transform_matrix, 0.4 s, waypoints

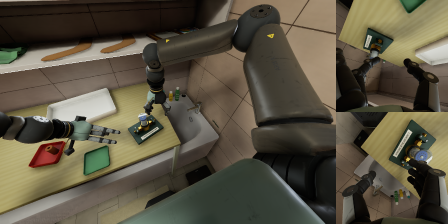R 532 -138 203, 1 2 -100, 62 78 2, 76, tips 0 -47 145, 23 45 147, 0 46 147, -23 45 147. L 523 155 205, 40 -41 -82, 71 70 -1, 54, tips 0 37 144, 23 -102 129, 0 -35 146, -23 -102 129. Base. Camera 127 -31 664, 62 -25 -75, -38 -92 0
right matrix: -0.783 0.622 0.005 0.532 0.622 0.783 0.016 -0.138 0.006 0.016 -1.000 0.203; gripper: 0.076; thumb: 0.000 -0.047 0.145; index: 0.023 0.045 0.147; middle: 0.000 0.046 0.147; ring: -0.023 0.045 0.147
left matrix: -0.583 0.710 0.396 0.523 0.579 0.705 -0.411 0.155 -0.571 -0.010 -0.821 0.205; gripper: 0.054; thumb: 0.000 0.037 0.144; index: 0.023 -0.102 0.129; middle: 0.000 -0.035 0.146; ring: -0.023 -0.102 0.129
base: 0.000 0.000 0.000

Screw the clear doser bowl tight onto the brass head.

right matrix: -0.783 0.622 0.000 0.530 0.622 0.783 0.012 -0.139 0.007 0.010 -1.000 0.204; thumb: 0.000 -0.047 0.146; middle: 0.000 0.045 0.147
left matrix: -0.583 0.709 0.396 0.523 0.578 0.705 -0.412 0.156 -0.571 -0.011 -0.821 0.205; gripper: 0.055; middle: 0.000 -0.036 0.146
